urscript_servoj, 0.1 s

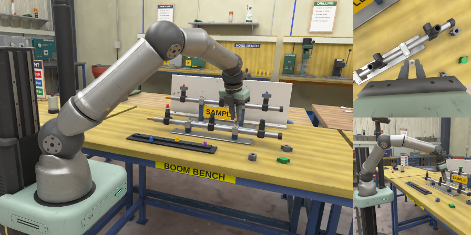R joints -18 42 53 79 -36 57 8, 443 509 116, 12 28 -95, 91 -41 0, 17. Torso joints 425. Base. Camera 559 -529 372, -32 91 -25, 94 34 4
servoj([-0.3228, 0.7352, 0.9173, 1.3804, -0.6229, 1.0011, 0.1346])
rq_move(215)
set_torso([0.425])
set_base([0.000, 0.000, 0.0000])

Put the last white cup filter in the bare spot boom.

servoj([-0.3980, 0.8323, 0.8917, 1.1160, -0.6292, 1.1360, 0.0373])
rq_move(223)
